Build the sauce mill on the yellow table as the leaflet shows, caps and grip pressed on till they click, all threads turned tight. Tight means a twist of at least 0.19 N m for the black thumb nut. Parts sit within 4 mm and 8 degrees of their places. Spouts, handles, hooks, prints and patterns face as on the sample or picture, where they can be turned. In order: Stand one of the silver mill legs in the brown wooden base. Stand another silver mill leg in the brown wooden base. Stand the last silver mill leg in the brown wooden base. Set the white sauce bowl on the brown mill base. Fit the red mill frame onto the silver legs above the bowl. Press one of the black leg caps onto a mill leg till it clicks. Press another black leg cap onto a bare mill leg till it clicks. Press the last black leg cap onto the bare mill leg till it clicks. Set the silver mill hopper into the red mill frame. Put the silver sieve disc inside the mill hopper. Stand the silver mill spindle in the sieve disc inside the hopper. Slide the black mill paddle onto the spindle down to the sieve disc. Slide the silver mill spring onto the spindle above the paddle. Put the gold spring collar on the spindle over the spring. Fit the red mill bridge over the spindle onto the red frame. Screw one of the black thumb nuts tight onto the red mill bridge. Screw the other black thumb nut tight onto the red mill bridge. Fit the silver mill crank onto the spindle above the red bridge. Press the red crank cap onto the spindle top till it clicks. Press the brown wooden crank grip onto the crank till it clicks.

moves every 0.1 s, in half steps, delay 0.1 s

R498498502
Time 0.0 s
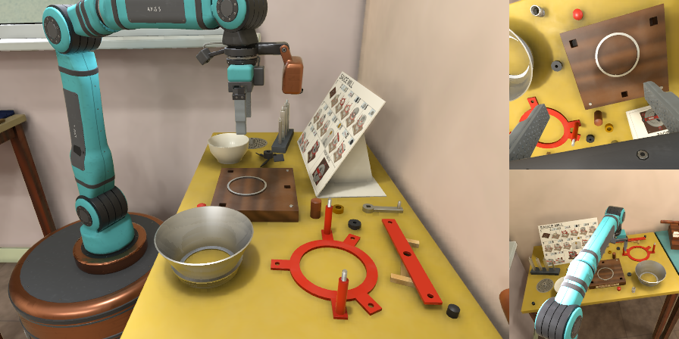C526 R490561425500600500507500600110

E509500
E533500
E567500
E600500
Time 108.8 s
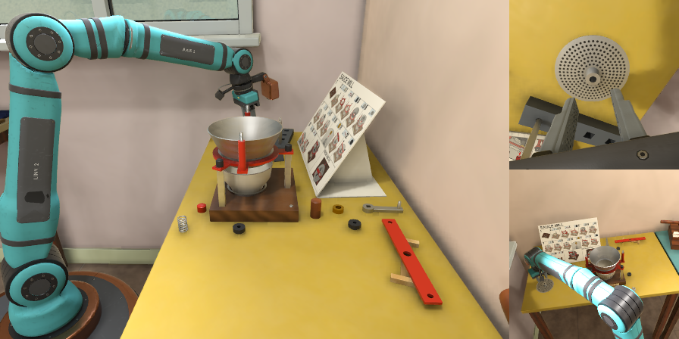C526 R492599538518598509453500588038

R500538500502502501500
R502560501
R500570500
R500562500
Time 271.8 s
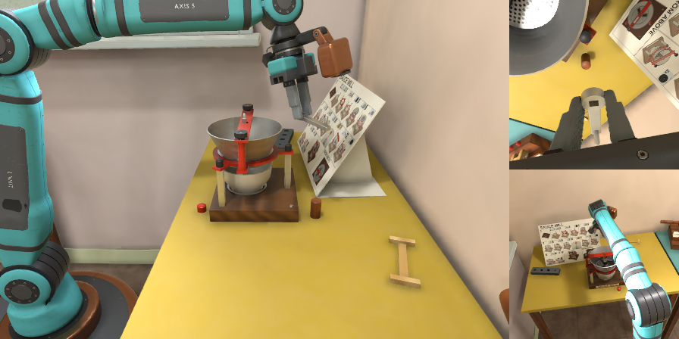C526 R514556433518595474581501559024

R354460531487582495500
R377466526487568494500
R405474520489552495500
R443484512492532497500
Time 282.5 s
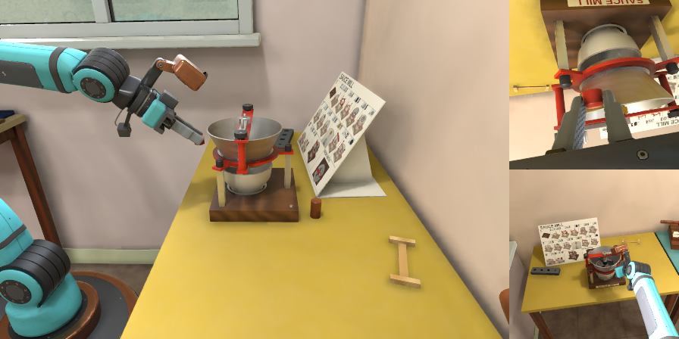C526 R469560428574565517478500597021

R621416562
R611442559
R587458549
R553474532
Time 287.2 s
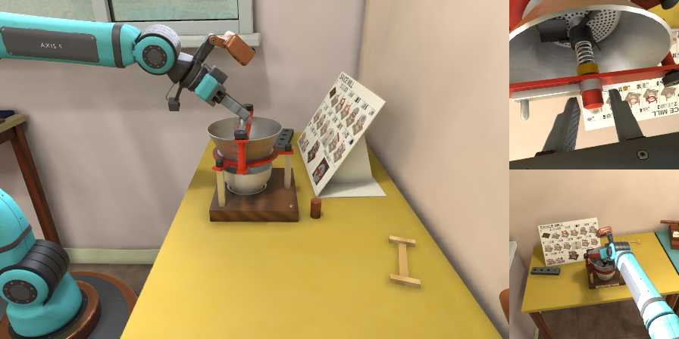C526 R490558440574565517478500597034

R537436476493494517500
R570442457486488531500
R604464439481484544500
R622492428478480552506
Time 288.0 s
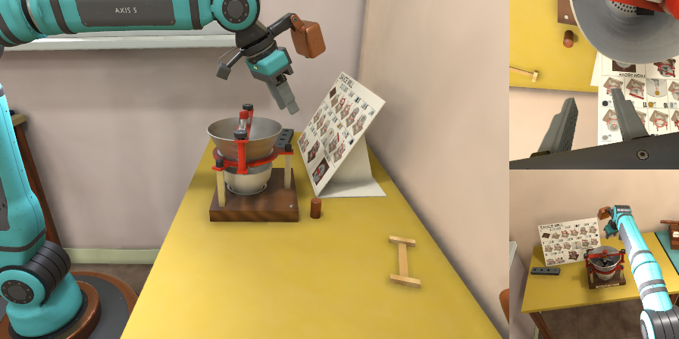C526 R519556423537592513460504592040

R574624453490486535500
R555640463493488528500
R535648476
R519644485497496510500
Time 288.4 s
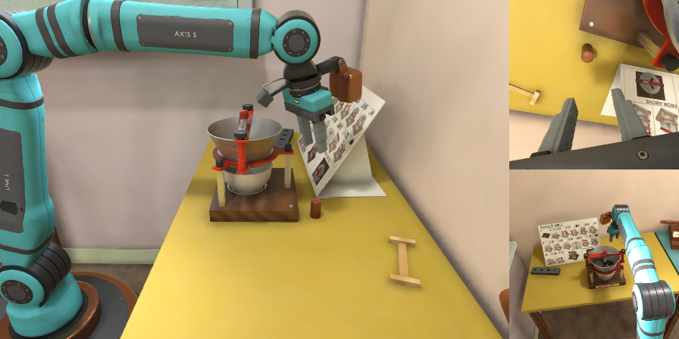C526 R530581416519598510453500588040

R506622494498498503500
R501594498
R498556499
hold
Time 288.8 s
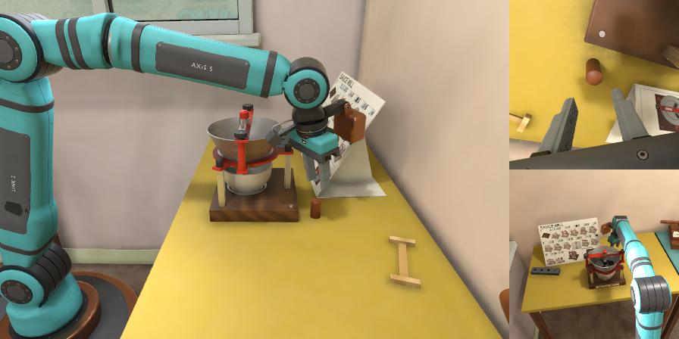C526 R531595416518598509453500588040

hold
hold
hold
R496518502
R498538503
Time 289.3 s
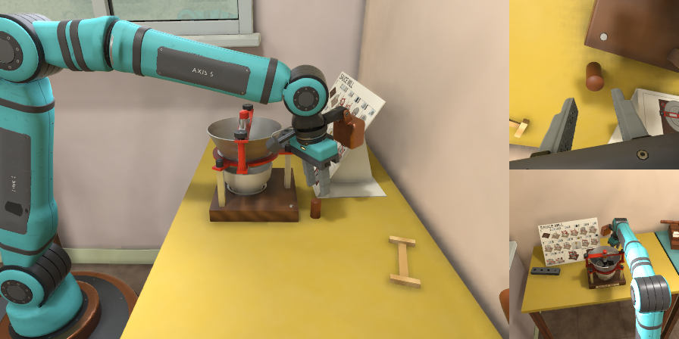C526 R531597416518598509453500588040

R498562503
R498572503
R497566501
R496550500
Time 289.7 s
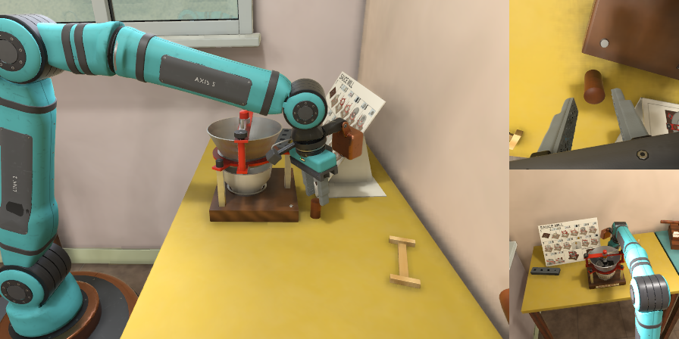C526 R531608417518598509453500588040

R496528500
hold
hold
R498498499
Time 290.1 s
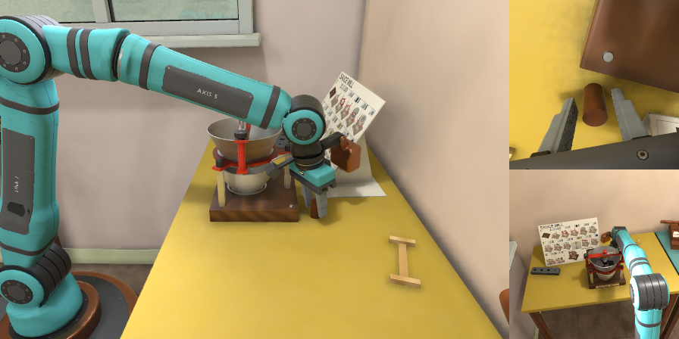C526 R531612417518598509453500588040

R498498499500500500460
hold
hold
hold
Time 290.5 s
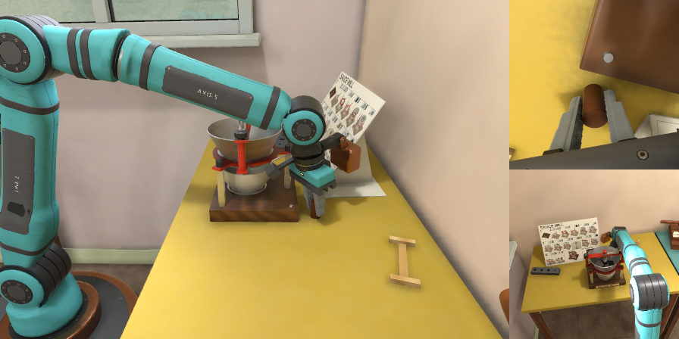C526 R531612417518598509453500588023

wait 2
R498472499
R498442499
R498402499
R496372500
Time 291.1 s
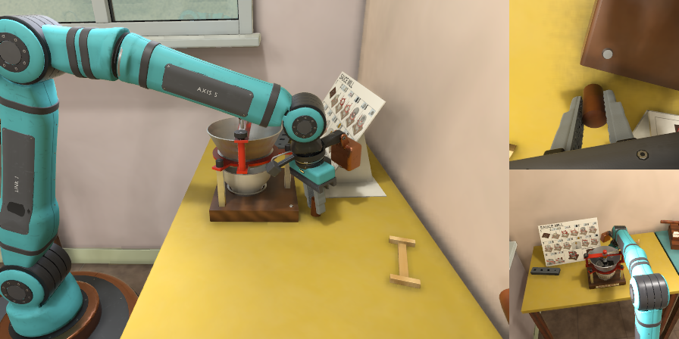C526 R531607416518598509453500588023

R490350501
R483340502
R466338504
R449342505
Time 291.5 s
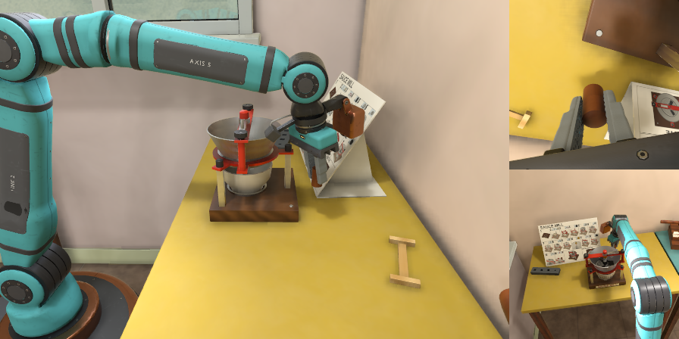C526 R530584417518598509453500588023

R429350508
R412360510
R395376512
R378392513
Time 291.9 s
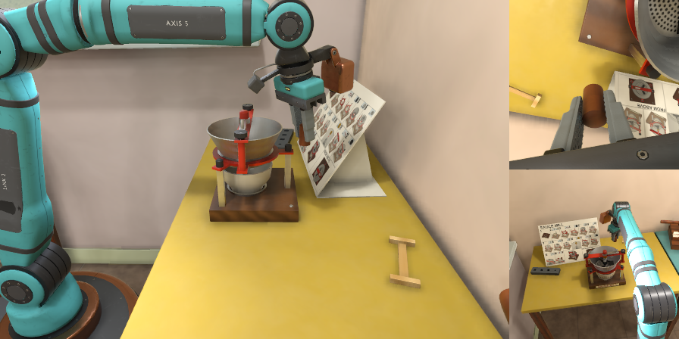C526 R517559418518598509453501588023

R368412515
R365432515
R382454514
R406470511
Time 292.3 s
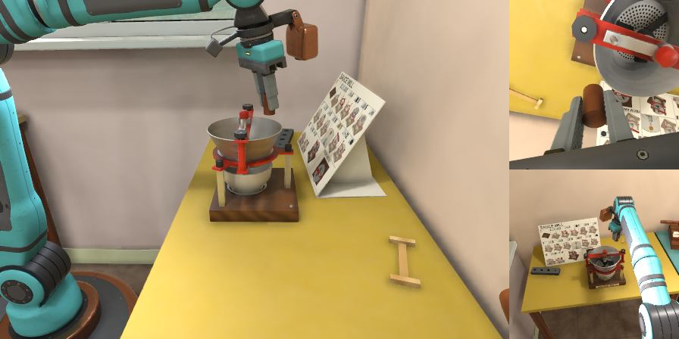C526 R498547421519598509453501588023

R441484506
R469492503
hold
hold
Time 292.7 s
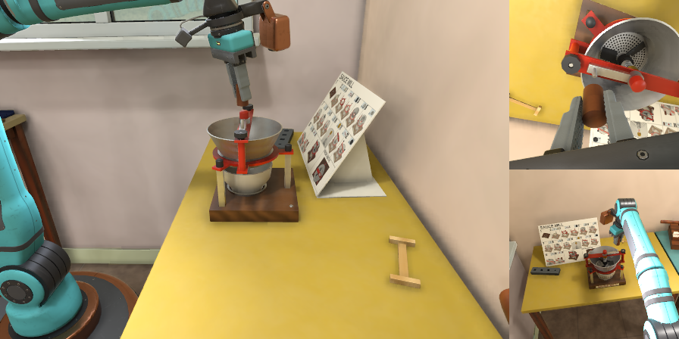C526 R489545422518598509453500588023

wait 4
R496496500
hold
hold
R497518501
R498538503
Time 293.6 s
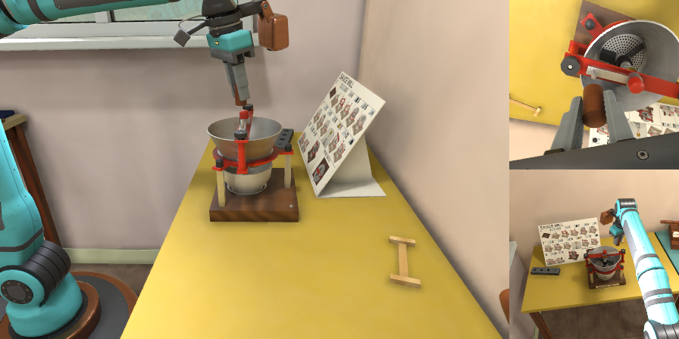C526 R489545422518598509453500588023

R498550503500502500500
R496548502
R497538501
R496532500
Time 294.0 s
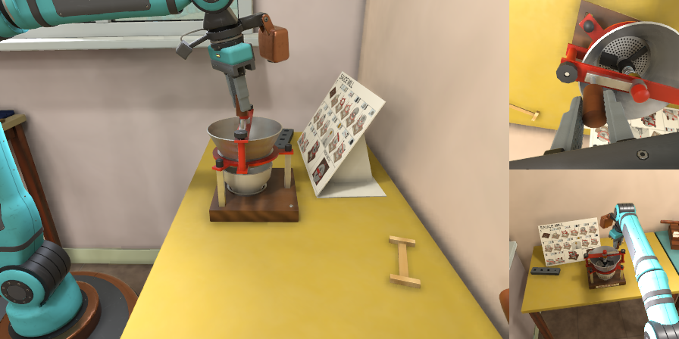C526 R489553422518598509453500588023

R497526501
R498524499
R498516499
hold
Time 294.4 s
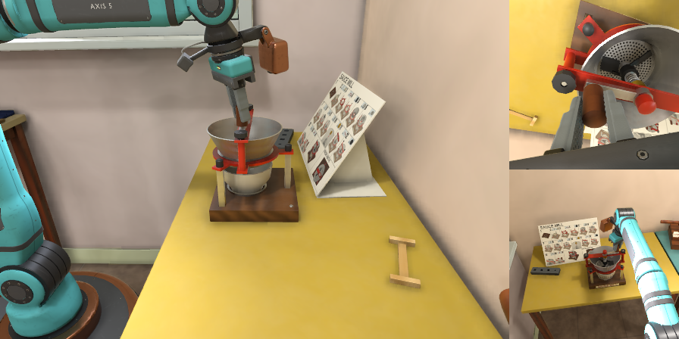C526 R489557422518598509453500589023

hold
hold
R497514501
R497528501
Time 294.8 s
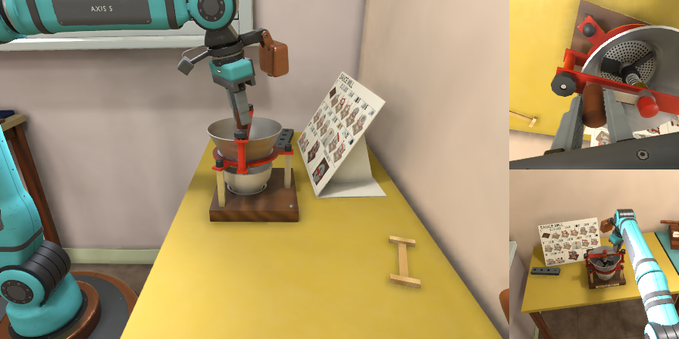C526 R489558422518598509453500589023

R497530501
hold
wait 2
R500520500
R500510500
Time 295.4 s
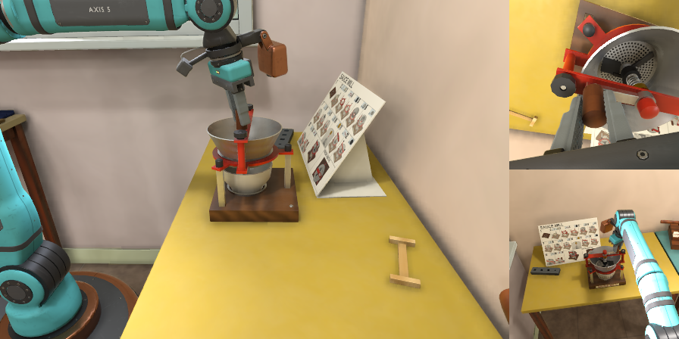C526 R489558422519598509454501589023

R498504499
R498500499
R498498499
hold
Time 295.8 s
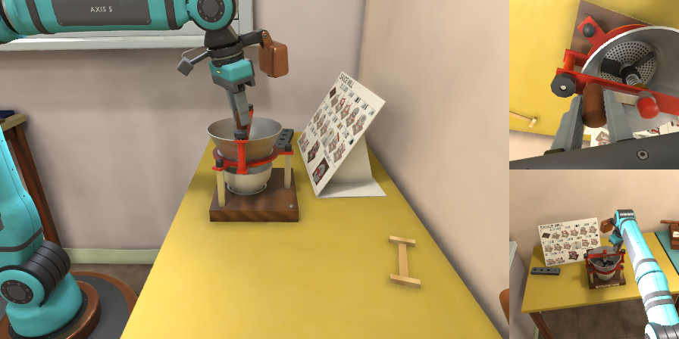C526 R489558422518598509453500588023

hold
hold
R496498500500500500513
hold
hold
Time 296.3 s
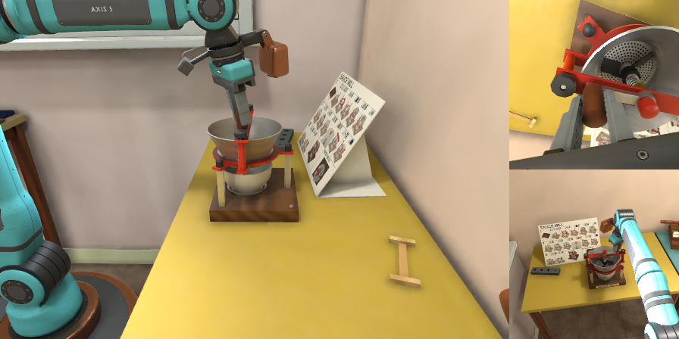C526 R489558422518598509453500589036

hold
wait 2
R498474499
R496448500
R481416505501508503500
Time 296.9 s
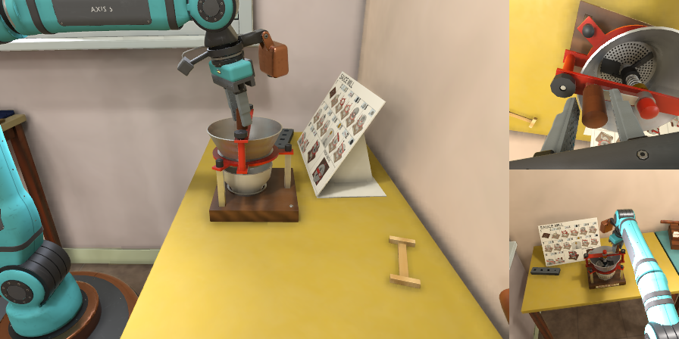C526 R489555422518598509453500589036

R463394514500520509500
R436384526499536515500
R413386535498550521500
R399394541496558524500
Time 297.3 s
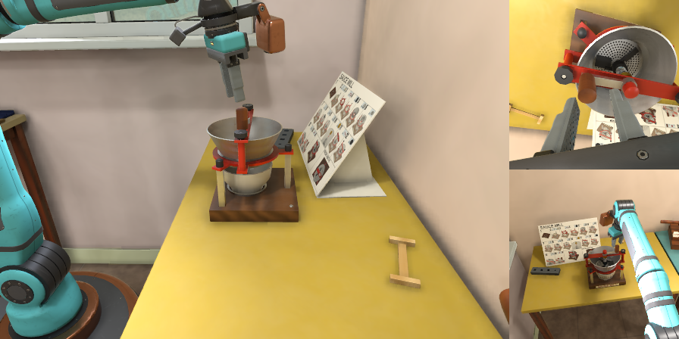C526 R483541425514599507465498594036

R397404540494560523540
R411422535493552521540
R429442527493540515540
R455464516495524510537
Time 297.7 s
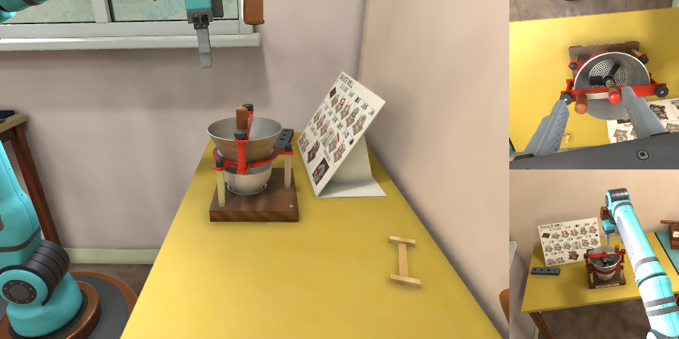C526 R468526431503600501495499600083

R476482507498512506500
R490492502
hold
hold
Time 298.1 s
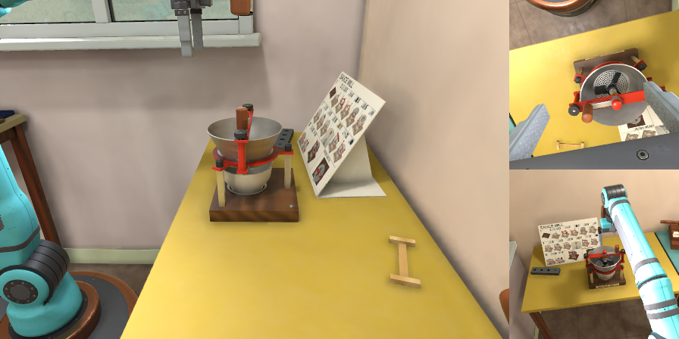C526 R464523433500600500503500600110

hold
hold
hold
hold
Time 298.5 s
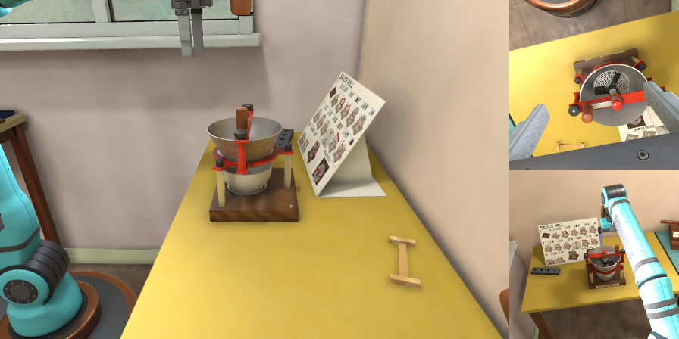C526 R464523433500600500503500600110

hold
hold
hold
hold
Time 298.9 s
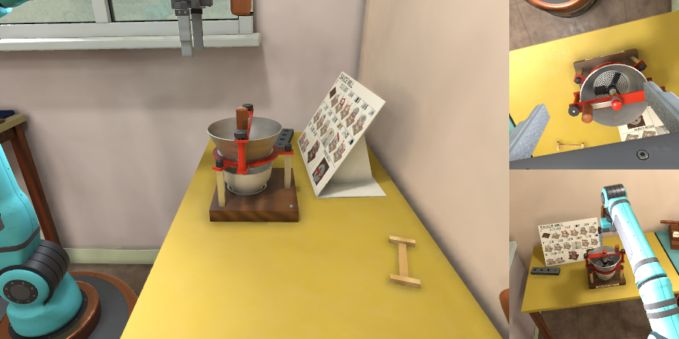C526 R464523433499600500503500600110

done
